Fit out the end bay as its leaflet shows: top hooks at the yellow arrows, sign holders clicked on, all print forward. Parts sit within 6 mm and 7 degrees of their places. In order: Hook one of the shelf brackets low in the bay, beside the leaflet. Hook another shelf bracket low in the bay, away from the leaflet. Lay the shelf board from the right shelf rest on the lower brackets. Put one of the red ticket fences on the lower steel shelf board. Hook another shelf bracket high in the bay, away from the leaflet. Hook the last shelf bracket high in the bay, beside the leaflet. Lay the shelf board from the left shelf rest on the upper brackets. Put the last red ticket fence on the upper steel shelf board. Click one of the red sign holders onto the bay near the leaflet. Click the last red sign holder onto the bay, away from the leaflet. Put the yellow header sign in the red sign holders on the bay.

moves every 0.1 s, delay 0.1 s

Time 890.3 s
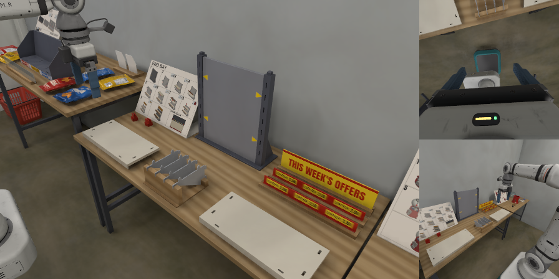C533 R416585448500600500564500423110e337537400

hold
R500498500
R500492500e500492500
R500484500e500483500
R500478500e500478500
R500474500e500478500
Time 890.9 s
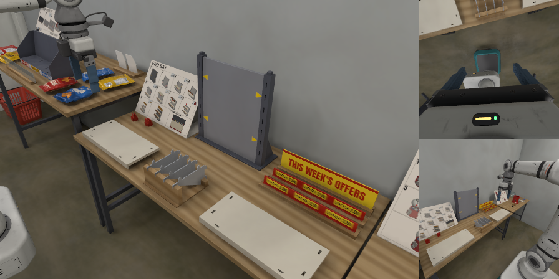C533 R416580448500600500564500423110e337534400

R500473500e501479500
R500477500e500480500
R500480500e500480500
R500481500e500479500
R500480500e500479500
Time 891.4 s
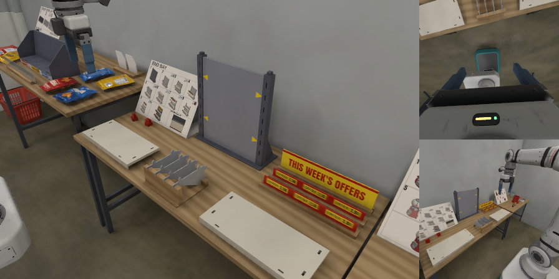C533 R416567448500600500564500423110e338523400

R500480500e500479500
R500481500e500479500
R500485500e499479499
R500491500e499486499
hold
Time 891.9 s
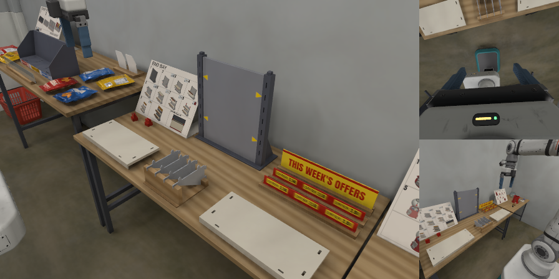C533 R416557448500600500564500423110e337511400

hold
R500499500
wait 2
B500500497
B501500489
B501500477
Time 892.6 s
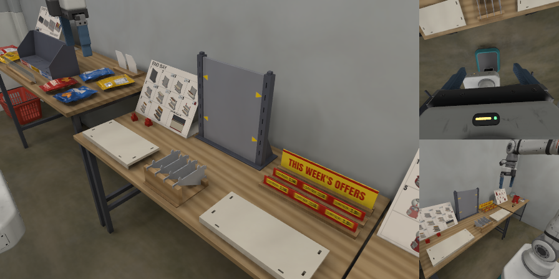C533 R416557448500600500564500423110e337510400

B502500462
R500500499 B503500447
B503500434
R501500499 B503500422
B504499413
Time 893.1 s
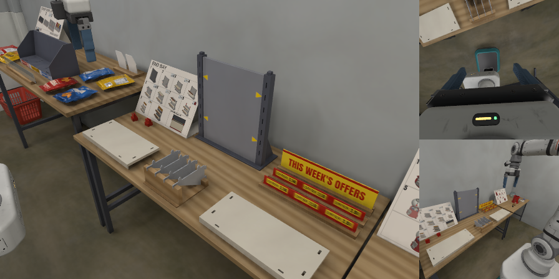C533 R424557438500600500555500416110e339510400

R500500499 B505498402
R503501499 B505498396
B504499389
B506496389
R502501498500501500500 B506495391
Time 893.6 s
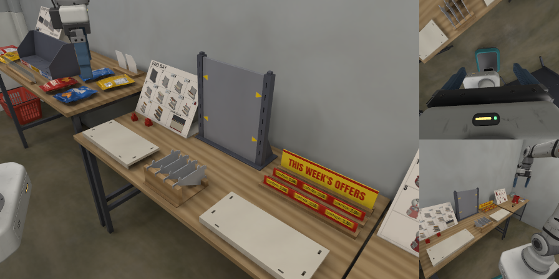C533 R434557412501600500530500405110e343510397

R504502498 B504498393
B502497395
B504492408
B503493414
B502494420
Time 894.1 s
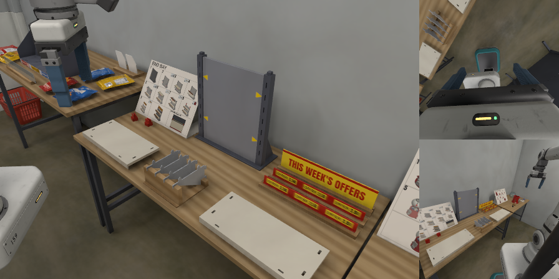C533 R440558381500600500502500400110e347510393

B504491434
R503501497 B503490451
B501492464
R497498506 B500491476
R500499501500499500500 B501490489
